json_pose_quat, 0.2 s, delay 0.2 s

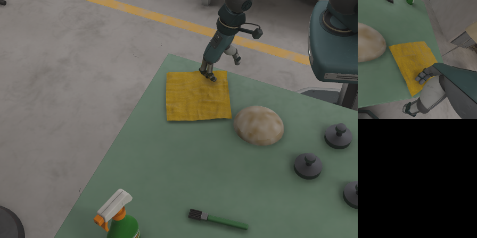R 417 292 27, -28 -14 -95, 80 51 -31, 66, tips 15 6 125, 21 87 125, 4 87 125. Camera 393 1379 1231, 9 -59 -80, -99 -11 -3
{"arm": {"position": [0.417, 0.292, 0.027], "rotation": [0.090, -0.479, -0.864, 0.130], "gripper": 0.066, "thumb": [0.015, 0.006, 0.125], "index": [0.021, 0.087, 0.125], "middle": [0.004, 0.087, 0.125]}}

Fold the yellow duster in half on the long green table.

{"arm": {"position": [0.417, 0.289, 0.026], "rotation": [0.091, -0.482, -0.862, 0.129], "gripper": 0.067, "index": [0.021, 0.088, 0.124], "middle": [0.004, 0.088, 0.125]}}
